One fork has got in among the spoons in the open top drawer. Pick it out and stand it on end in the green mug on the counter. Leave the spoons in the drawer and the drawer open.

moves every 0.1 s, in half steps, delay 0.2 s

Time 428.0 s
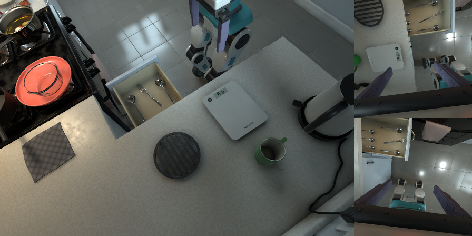C566 R453619447500600500448500585128e439565520 L510627375500600500448500585128e583570387

hold
Le500506493
Le498518483
Le499526478
L498502499500496500460
L496506495501490503460
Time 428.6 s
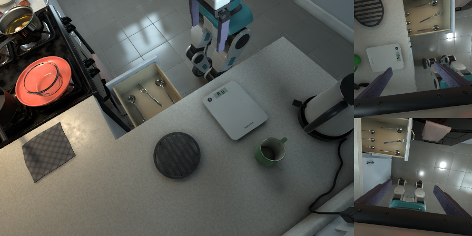C566 R453620447500600500448500585128e439565520 L510627375500600500448500585128e583572385

L494510494502482508460
L493516491503474511460
L495524488505468512460
L497528489505466512468
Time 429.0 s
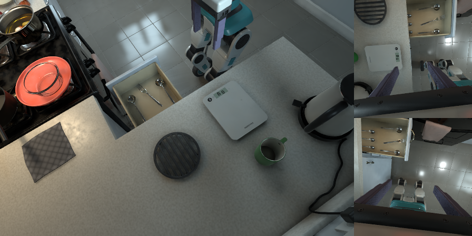C566 R453619447500600500448500585128e439565520 L508629374496600501439497579085e584575383

L502530492506466510500
L507534492508466510500
L510538492508466510500
L511540493511466509500
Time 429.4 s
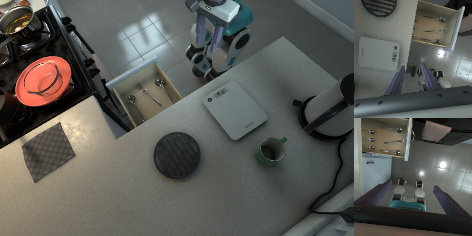C566 R453619447500600500448500585128e439565520 L509635372487599503422488561042e589582381

L512542495512466507500e531552495
L509544496512466507500
L504544498511466504500e521532503
L497544498514468504500e514520504
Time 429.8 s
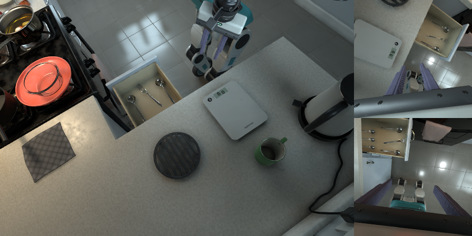C566 R453619447500600500448500585128e439565520 L511644370479598507410478537042e596594379

L487542495514468504500
L476538493515468502500
L464538495516468500500
L450536494516468500500
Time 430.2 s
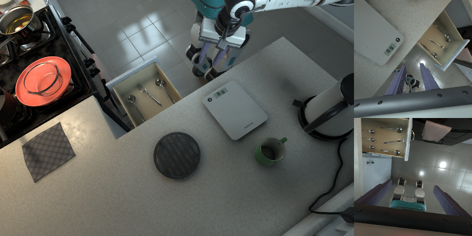C566 R453619447500600500448500585128e439565520 L508655369473596512404472507042e599600379

L447530495514472499500e453592454
L458520496512480500500e441642454
L470514496507486500500e443636471
L472508497504488500500
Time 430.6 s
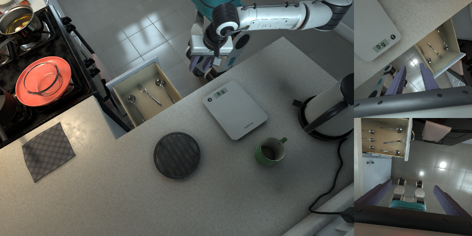C566 R453619447500600500448500585128e439565520 L498662368471594517405473485042e589620370

L472510500505490499500
L472510500505490499500
L464514498506488497500
L437522498512480495500
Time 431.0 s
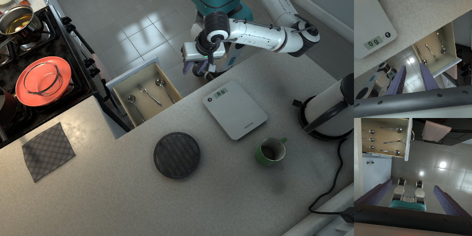C566 R453619447500600500448500585128e439565520 L493663368470593519406475477042e581632367

L409530500516474493500e402544489
L401536502515472490500e397530493
L405542504513472489500
L413556509510472487500e415520506
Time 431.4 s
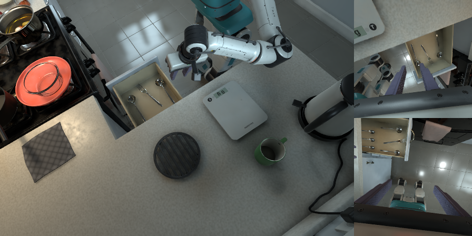C566 R453620447500600500448500585128e439565520 L477669368471593523410482460042e565641365

L420568514506472485500e424518511
L424572516504474486500
L430576517501476487500
L434582517496478486500
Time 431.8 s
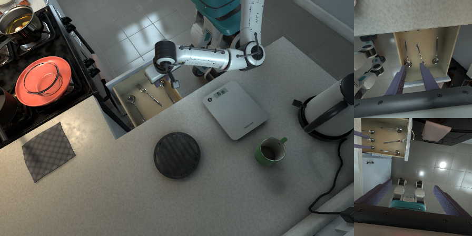C566 R453619447500600500448500585128e439565520 L457684371478594525421497439042e540647367

L439586517491482488500
L448590514489486491500
L462590510490490497500
L478580506494494499500
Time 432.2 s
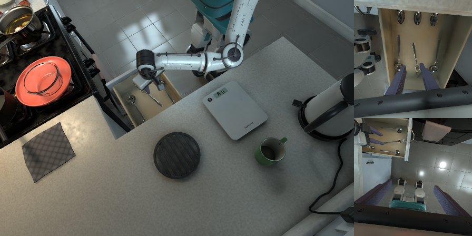C566 R453619447500600500448500585128e439565520 L444699374484597519429502430042e529651372

L492562502
L497532501497500501500
L501510498
hold
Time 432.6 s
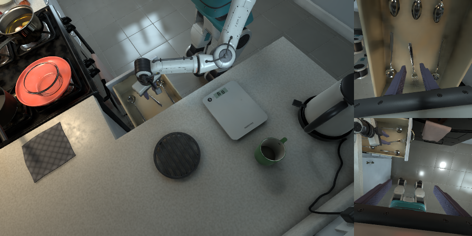C566 R453619447500600500448500585128e439565520 L440715375486598515431501427042e524656377

hold
L503516499502500501492
L505536499
L505546499500502500500
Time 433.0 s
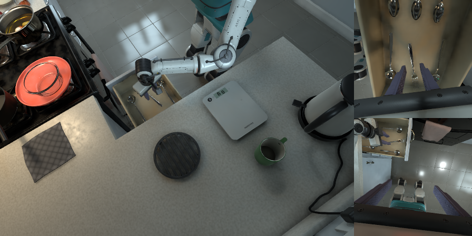C566 R453619447500600500448500585128e439565520 L440716375485598515431500427042e524657377

L503546499
L500536500499502502500
L500524500
L502512501
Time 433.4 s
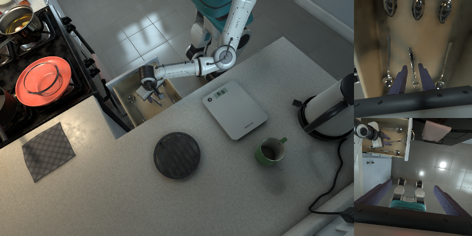C566 R453619447500600500448500585128e439565520 L441725375485598515431500428034e525660378

hold
hold
L498500499500500500466
hold
hold
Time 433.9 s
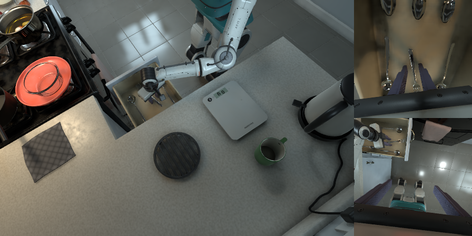C566 R453619447500600500448500585128e439565520 L441727375485598515430500428034e526661379

hold
hold
hold
hold
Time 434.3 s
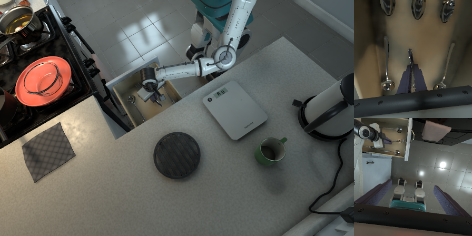C566 R453619447500600500448500585128e439565520 L441727375485598515430500428009e525661379

hold
L501474498e504486489
L505448496
L508422491496498495500
L512406488492496490500
L516398484489494487500
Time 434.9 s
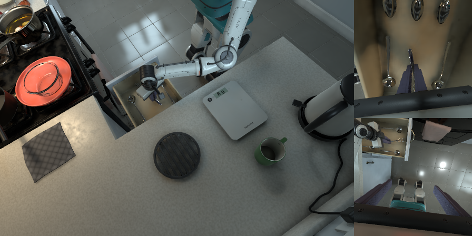C566 R453619447500600500448500585128e439565520 L441722375484598514430499428009e526659377

L522398478488494486500
L529400475487494483500
L534402474487494483500e485436482
L542406469487494483500e499420474
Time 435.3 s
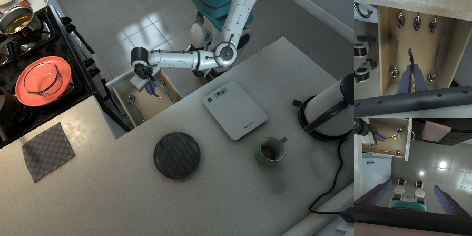C566 R453619447500600500448500585128e439565520 L445700371492600506433499426009e523650374

L549410464487494483500e507410472
L554414460485494482500e513416478
L560418456485494482500e516416481
Re502500501 L565424452488494481500e525412485
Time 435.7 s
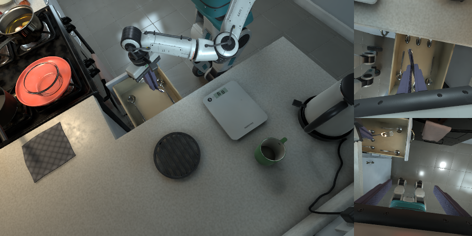C566 R453620447500600500448500585128e439565520 L454679364505600495436500423009e522634369

L569428450488492481500e534406490
L573434447486492480500e535408495
L576438445486494480500e537416501
L579442444486494480500e536422505
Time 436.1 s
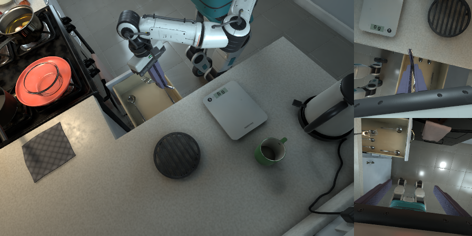C566 R453619447500600500448500585128e439565520 L468662354519597485440500420009e528614365

L582446444486492480500e539430509
L584450440486492480500e536442510
L585454438486494480500e533450510
L584458440487494479500e530456513
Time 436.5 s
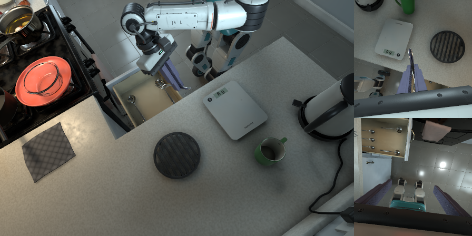C566 R453619447500600500448500585128e439565520 L486649342534591477445500417009e537597366

L586462439487494479500e531464511
L586466439487494479500e530474508
L587468438489492480500e526480506
L587470438489492480500e526488504
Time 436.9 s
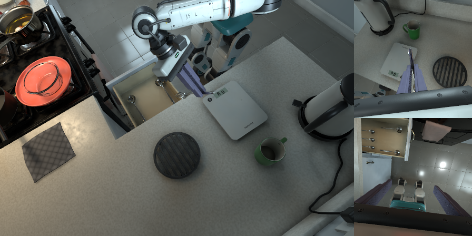C566 R453619447500600500448500585128e439565520 L507639327550581470449500414009e546586369

L587474438489494480500e528496500
L587478438489494480500e529504498
L587480438488494481500e529512494
L587482438490496482500e529522489
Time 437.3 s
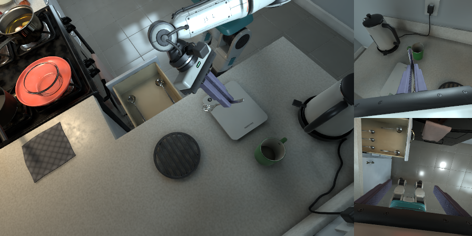C566 R453619447500600500448500585128e439565520 L524634315562571468454500411009e550585369

L585486438491496481500e528530488
L573492447491496483500e521532487
L557494459494496487500e518530490
L531496479
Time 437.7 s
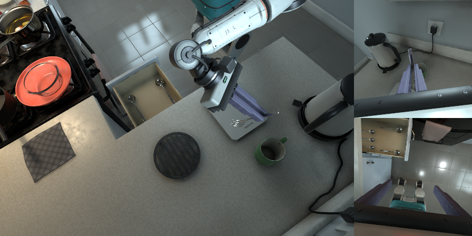C566 R453619447500600500448500585128e439565520 L546630300574558466458500409009e558591367

L509498493
hold
hold
hold
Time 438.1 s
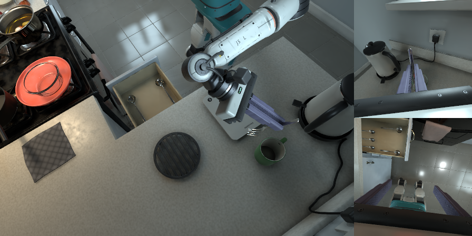C566 R453619447500600500448500585128e439565520 L552629296577554466459500409009e559593366

hold
L520500486e512516495
L541500470e522526494
L558504460e527532493
L560506456e523532493
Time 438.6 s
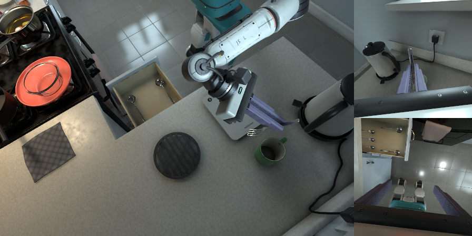C566 R453620447500600500448500585128e439565520 L554629294576555466459500409009e561596365

L555522461499502497500e522528494
L544540468e517528494
L526560480e513532494
L504574493
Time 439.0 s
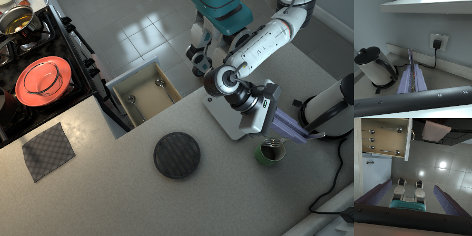C566 R453619447500600500448500585128e439565520 L565631286577554466459500409009e565601364

L493578500
L491576504
L494564503
L495548504
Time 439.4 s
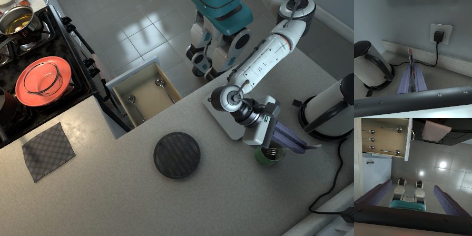C566 R453619447500600500448500585128e439565520 L568649284577553465458500409009e566609363

L495532504
L496520502
hold
L498502499
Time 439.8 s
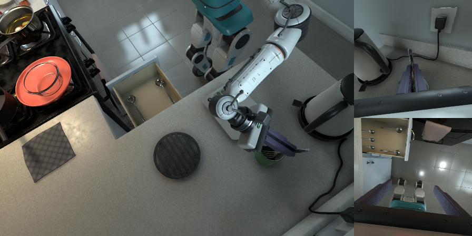C566 R453619447500600500448500585128e439565520 L567658284577554465458500409009e566611362

hold
hold
L500502500500500500527
hold
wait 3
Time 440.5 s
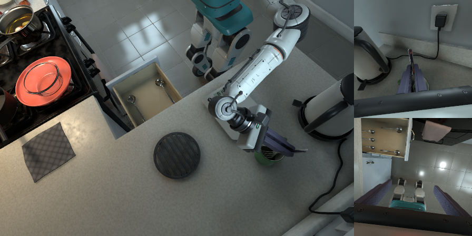C566 R453619447500600500448500585128e439565520 L567659284577554465458500409009e565611362

hold
L491490504500500500540
L472478512500500500540
L453464521500500500524
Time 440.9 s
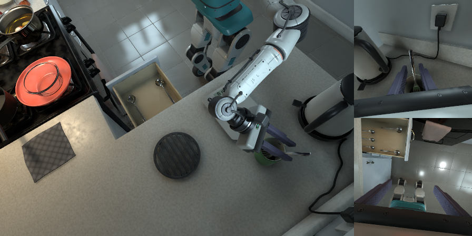C566 R453619447500600500448500585128e439565520 L567659284577554465458500409036e565611362

L443454527e469474501
L439448529
L440444527
L445448526
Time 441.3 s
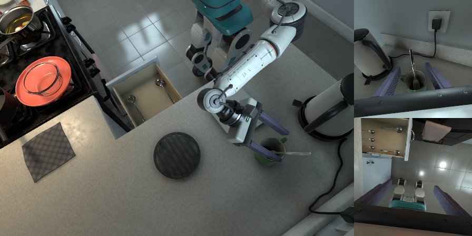C566 R453620447500600500448500585128e439565520 L558652288577554465458500409081e561608362

L453454521
L469468514e474476505
hold
L500498500
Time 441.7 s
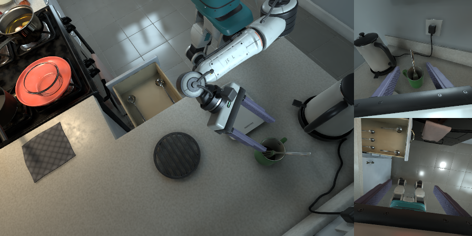C566 R453619447500600500448500585128e439565520 L544640294577554465458500409080e553601363

hold
hold
hold
L500500500
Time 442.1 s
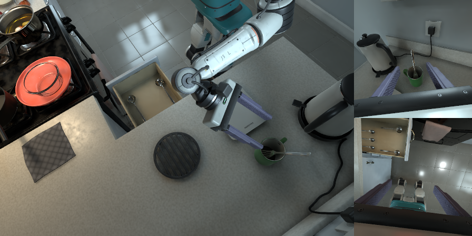C566 R453619447500600500448500585128e439565520 L544639295577554465458500409080e552601363

hold
hold
hold
hold
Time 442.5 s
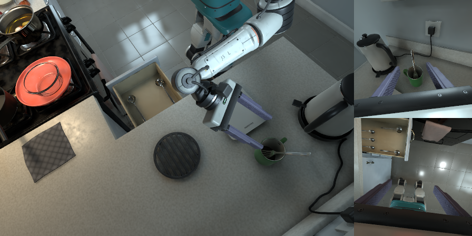C566 R453619447500600500448500585128e439565520 L544639295577554465458500409080e552601363

hold
hold
hold
hold
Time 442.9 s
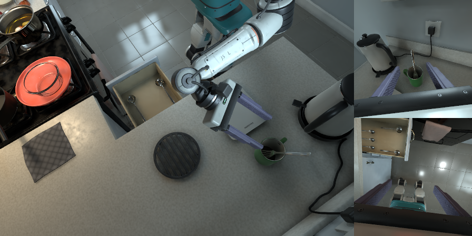C566 R453619447500600500448500585128e439565520 L544639295577554465458500409080e552601363

done
